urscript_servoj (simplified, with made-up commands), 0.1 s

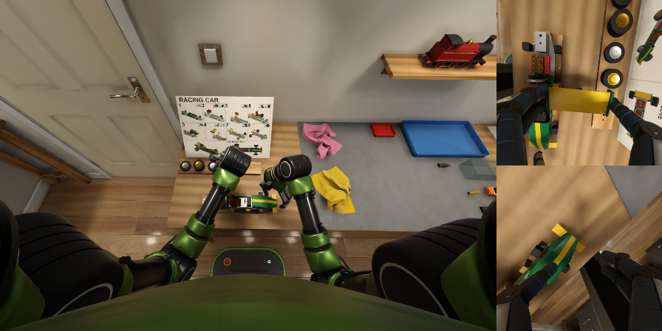R joints -15 -10 120 21 -92 153, 354 -106 914, -29 -8 -95, -61 -75 25, 64, tips 0 -41 145, 12 40 146, -12 40 146. L joints -31 -2 115 -26 -81 -157, 456 73 943, 1 17 -99, 100 -2 0, 84, tips 0 50 145, 12 -51 146, -12 -51 147. Torso joints 697. Base. Head 0 62. Camera 96 0 1684, 47 0 -88, 0 -100 0
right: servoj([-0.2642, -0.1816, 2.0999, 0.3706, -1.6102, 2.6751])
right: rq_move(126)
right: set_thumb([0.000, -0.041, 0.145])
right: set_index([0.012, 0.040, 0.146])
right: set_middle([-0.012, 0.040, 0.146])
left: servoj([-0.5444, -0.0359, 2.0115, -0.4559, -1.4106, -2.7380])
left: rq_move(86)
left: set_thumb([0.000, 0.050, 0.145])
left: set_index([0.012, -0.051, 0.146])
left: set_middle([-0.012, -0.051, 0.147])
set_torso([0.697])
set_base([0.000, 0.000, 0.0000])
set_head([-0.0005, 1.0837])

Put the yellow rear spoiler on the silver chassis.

right: servoj([-0.4278, -0.1324, 2.0464, 0.3768, -1.6136, 2.6567])
right: rq_move(125)
right: set_thumb([0.000, -0.042, 0.145])
left: servoj([-0.4751, -0.2176, 2.1821, -0.4310, -1.3793, -2.7898])
left: rq_move(116)
left: set_thumb([0.000, 0.032, 0.144])
left: set_index([0.012, -0.036, 0.146])
left: set_middle([-0.012, -0.037, 0.147])
set_base([0.000, 0.000, -0.0002])
